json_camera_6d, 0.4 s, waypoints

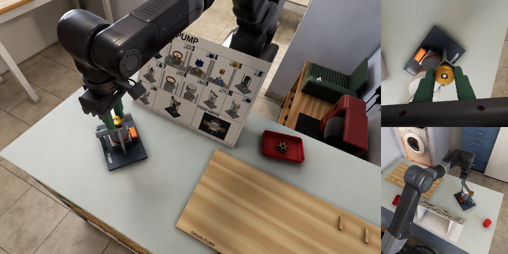R -190 -19 551, -8 59 80, -36 73 -58, 29. Base. Camera 646, 9 -59 -80
{"arm": {"position": [-0.190, -0.019, 0.551], "rotation": [0.929, 0.337, -0.152, -0.360, 0.734, -0.575], "gripper": 0.029}, "base": [0.000, 0.000, 0.000]}

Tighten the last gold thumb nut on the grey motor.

{"arm": {"position": [-0.191, -0.018, 0.552], "rotation": [0.228, 0.795, -0.563, -0.971, 0.138, -0.197], "gripper": 0.019}, "base": [0.000, 0.000, 0.000]}
